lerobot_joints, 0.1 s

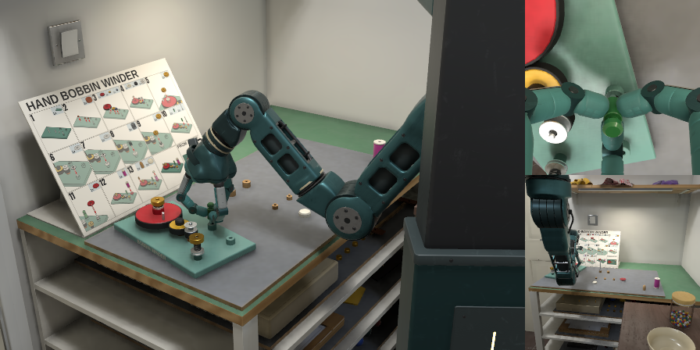R joints -70 27 110 12 -95 165, 222 449 51, 4 6 -100, -1 -100 -6, 9, tips 0 -12 135, 11 6 136, -11 7 135. Torso joints 614. Base. Camera -954 266 664, 91 6 -40, 6 -100 -2
{"j1.pos": -70.0, "j2.pos": 26.6, "j3.pos": 110.4, "j4.pos": 11.7, "j5.pos": -94.7, "j6.pos": 165.2, "grip.pos": 6, "thumb_x.pos": 0.0, "thumb_y.pos": -12.3, "thumb_z.pos": 135.0, "index_x.pos": 11.2, "index_y.pos": 6.5, "index_z.pos": 135.5, "middle_x.pos": -11.5, "middle_y.pos": 6.6, "middle_z.pos": 135.1, "t1.pos": 614.2, "forward.pos": 0.0, "left.pos": 0.0, "turn_left.pos": 0.0}

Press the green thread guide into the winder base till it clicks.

{"j1.pos": -70.0, "j2.pos": 26.5, "j3.pos": 110.2, "j4.pos": 11.6, "j5.pos": -94.6, "j6.pos": 165.2, "grip.pos": 0, "thumb_x.pos": 0.0, "thumb_y.pos": -7.2, "thumb_z.pos": 132.8, "index_x.pos": 3.4, "index_y.pos": 2.6, "index_z.pos": 131.2, "middle_x.pos": -3.3, "middle_y.pos": 2.5, "middle_z.pos": 130.2, "t1.pos": 614.1, "forward.pos": 0.0, "left.pos": 0.0, "turn_left.pos": 0.0}
